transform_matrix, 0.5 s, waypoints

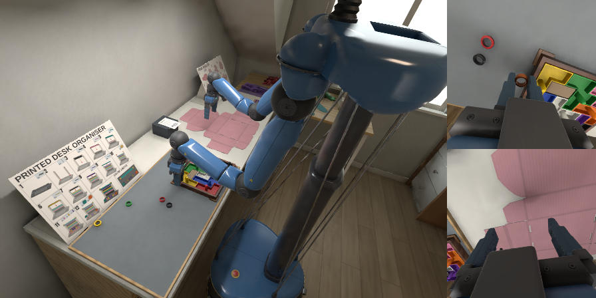R 551 -351 139, 0 0 -100, 0 -100 0, 94. L 446 179 82, 0 0 -100, 18 -98 0, 24. Base. Camera 51 830 869, 24 -75 -61, -91 -39 12
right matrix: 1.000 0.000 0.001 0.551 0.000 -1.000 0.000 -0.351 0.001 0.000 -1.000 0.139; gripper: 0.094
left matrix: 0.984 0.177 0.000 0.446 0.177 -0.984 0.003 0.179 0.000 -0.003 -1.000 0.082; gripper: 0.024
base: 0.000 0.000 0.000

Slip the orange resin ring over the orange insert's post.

left matrix: 0.984 0.176 -0.004 0.410 0.176 -0.984 0.001 -0.005 -0.003 -0.002 -1.000 0.086; gripper: 0.000
